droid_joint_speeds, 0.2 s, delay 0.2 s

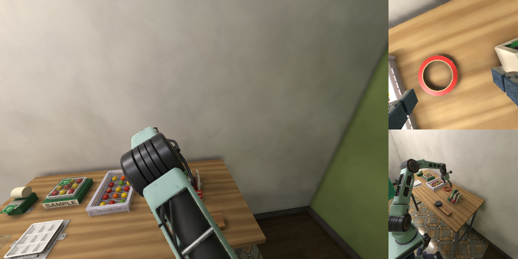R joints -48 47 -33 72 21 50 17, 642 300 969, 31 3 -95, -1 -100 -3, 126. Torso joints 338. Base. Camera 12 131 1508, 91 -4 -41, -5 -100 0

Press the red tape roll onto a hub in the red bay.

[0.08, -0.07, 0.37, 0.55, 0.05, -1.07, -0.61, 0.09, 0.000, 0.000, 0.000, 0.00]
